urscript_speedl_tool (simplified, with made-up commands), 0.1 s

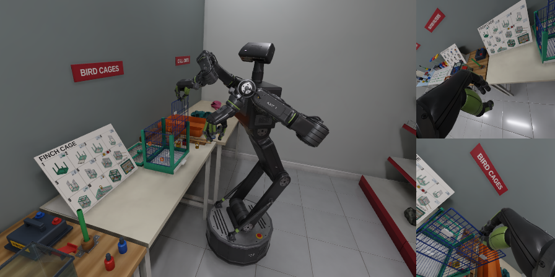R -141 269 1127, -30 88 35, -88 -40 25, 0, tips 15 37 125, 23 50 126, 7 51 124, -10 42 58, -22 41 52. L 45 337 767, 1 100 0, 97 -1 23, 23, tips 15 -28 124, 23 -65 126, 6 -66 125, -10 -40 66, -21 -38 59. Base. Camera 691, 2 41 91, 100 -5 0

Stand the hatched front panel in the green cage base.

right: speedl(in_tool([0.041, -0.067, 0.155, 0.00, 0.00, 0.00]), a=5)
right: rq_move(255)
right: set_thumb([0.000, 0.000, 0.000])
right: set_index([0.000, 0.000, 0.000])
right: set_middle([0.000, 0.000, 0.000])
right: set_ring([0.000, 0.000, 0.000])
right: set_little([0.000, 0.000, 0.000])
left: speedl(in_tool([0.001, -0.004, 0.001, 0.00, 0.00, 0.00]), a=5)
left: rq_move(195)
left: set_thumb([0.000, 0.000, 0.000])
left: set_index([0.000, 0.000, 0.000])
left: set_middle([0.000, 0.000, 0.000])
left: set_ring([0.000, 0.000, 0.000])
left: set_little([0.000, 0.000, 0.000])
set_base([0.000, 0.000, 0.00])
